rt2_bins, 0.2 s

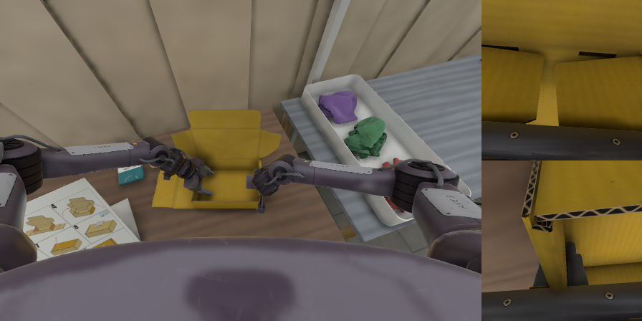R 438 -76 805, 41 0 -91, 1 100 0, 9. L 438 124 799, 3 -48 -88, 100 0 3, 79. Base. Head 0 60. Camera 108 -2 1538, 51 0 -86, 0 -100 0

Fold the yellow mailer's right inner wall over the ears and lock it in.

0 128 128 128 128 128 128 240 128 128 128 128 128 128 70 128 128 128 128 128
